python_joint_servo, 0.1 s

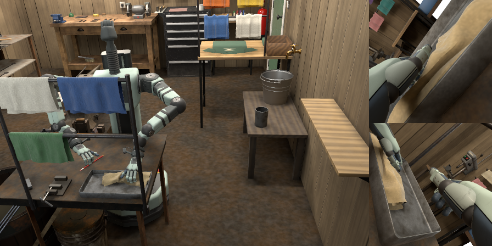R joints 124 18 5 110 -37 27 -58, 565 -109 799, 37 27 -89, 73 51 46, 0, tips 54 80 67, 19 67 88, 4 71 93, -11 66 89. L joints 81 35 79 92 27 39 -67, 621 100 721, 26 -5 -96, -94 22 -27, 0, tips 54 -81 67, 20 -67 88, 4 -70 93, -11 -66 89. Torso joints 592. Base. Camera 1912 309 1724, -88 4 -47, 7 100 -4
right.servo_j([2.167, 0.310, 0.086, 1.919, -0.653, 0.477, -1.011])
right.gripper.move(0.000)
right.move_thumb(0.054, 0.080, 0.067)
right.move_index(0.019, 0.067, 0.088)
right.move_middle(0.004, 0.071, 0.093)
right.move_ring(-0.011, 0.066, 0.089)
left.servo_j([1.422, 0.605, 1.372, 1.597, 0.467, 0.673, -1.166])
left.gripper.move(0.000)
left.move_thumb(0.054, -0.081, 0.067)
left.move_index(0.020, -0.067, 0.088)
left.move_middle(0.004, -0.070, 0.093)
left.move_ring(-0.011, -0.066, 0.089)
torso.move(0.592)
base.move(0.000, 0.000, 0.000)

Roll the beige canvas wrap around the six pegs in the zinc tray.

right.move_thumb(0.054, 0.080, 0.066)
right.move_ring(-0.011, 0.066, 0.088)
left.servo_j([1.415, 0.604, 1.362, 1.592, 0.447, 0.672, -1.174])
left.move_index(0.019, -0.067, 0.088)
left.move_middle(0.004, -0.071, 0.093)
